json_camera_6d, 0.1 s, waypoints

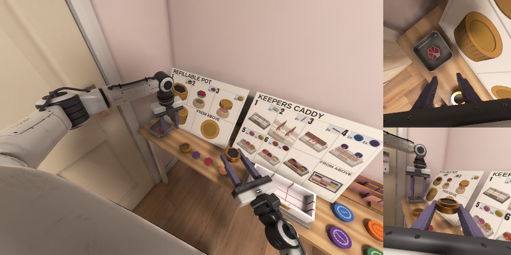R 152 106 538, -33 -68 65, 94 -24 23, 59. L -105 5 709, 0 68 73, 88 -34 32, 54. Base. Camera 592, 0 -69 -73
{"right": {"position": [0.152, 0.106, 0.538], "rotation": [0.004, -0.690, -0.724, 0.944, -0.236, 0.230], "gripper": 0.059}, "left": {"position": [-0.105, 0.005, 0.709], "rotation": [-0.469, -0.649, 0.599, 0.883, -0.344, 0.318], "gripper": 0.054}, "base": [0.000, 0.000, 0.000]}

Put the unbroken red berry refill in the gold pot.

{"right": {"position": [0.153, 0.105, 0.538], "rotation": [0.003, -0.689, -0.725, 0.944, -0.238, 0.230], "gripper": 0.046}, "left": {"position": [-0.062, 0.031, 0.684], "rotation": [-0.456, -0.648, 0.610, 0.890, -0.333, 0.312], "gripper": 0.054}, "base": [0.000, 0.000, 0.001]}
